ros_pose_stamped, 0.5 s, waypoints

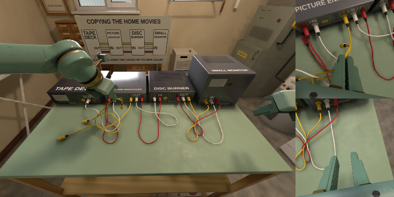R 427 -378 174, 45 -1 -89, 0 -100 1, 22. L 529 142 151, 37 -22 -90, -50 -87 0, 2. Base. Head 0 41. Camera 179 0 452, 75 0 -66, 0 -100 0
right_pose: {position: {x: 0.4267, y: -0.3778, z: 0.1737}, orientation: {x: 0.973, y: 0.002, z: 0.229, w: 0.006}}
right_gripper: {position: 0.0223}
left_pose: {position: {x: 0.5293, y: 0.1424, z: 0.1506}, orientation: {x: 0.942, y: -0.252, z: 0.214, w: 0.058}}
left_gripper: {position: 0.0023}
base: {forward: 0.0000, left: 0.0000, turn_left: 0.000}
head: {pan: 0.000, tilt: 0.722}

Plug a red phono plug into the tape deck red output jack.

right_pose: {position: {x: 0.4270, y: -0.3777, z: 0.1733}, orientation: {x: 0.972, y: 0.006, z: 0.236, w: 0.005}}
left_pose: {position: {x: 0.5292, y: 0.1422, z: 0.1505}, orientation: {x: 0.941, y: -0.254, z: 0.215, w: 0.060}}
left_gripper: {position: 0.0003}
base: {forward: 0.0002, left: 0.0000, turn_left: -0.001}
